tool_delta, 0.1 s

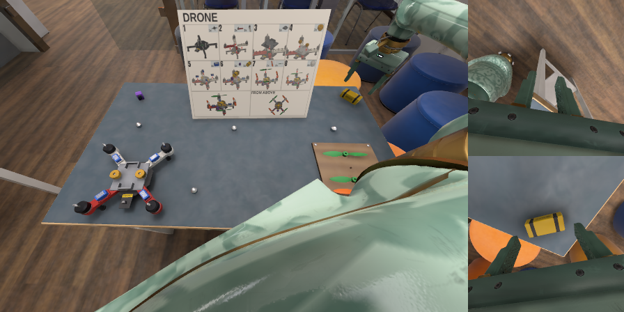R 465 368 517, 0 100 0, -63 0 78, 86. L -622 314 -10, 0 100 0, -50 0 86, 31. Base. Head -29 60. Camera 436, 0 87 50, 100 0 0

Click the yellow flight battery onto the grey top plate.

R500500502 L500500500 B500500500 E501500
